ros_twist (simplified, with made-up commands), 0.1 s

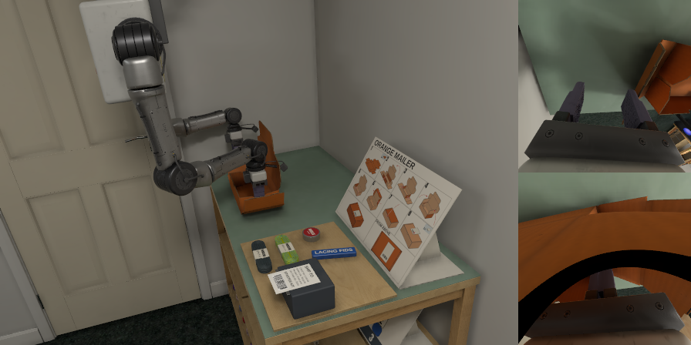R 344 -73 73, 0 0 -100, -2 -100 0, 0. L 344 323 92, 0 -18 -98, -1 -98 18, 60. Base. Camera 106 -1311 727, 18 89 -41, 97 -24 -10

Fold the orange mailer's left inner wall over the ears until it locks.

right_twist: {linear: {x: 0.000, y: 0.000, z: 0.000}, angular: {x: 0.00, y: 0.00, z: 0.00}}
right_gripper: {position: 0.000}
left_twist: {linear: {x: -0.005, y: -0.065, z: -0.167}, angular: {x: -0.20, y: -0.06, z: 0.00}}
left_gripper: {position: 0.060}
cmd_vel: {linear: {x: 0.000, y: 0.000}, angular: {z: 0.00}}
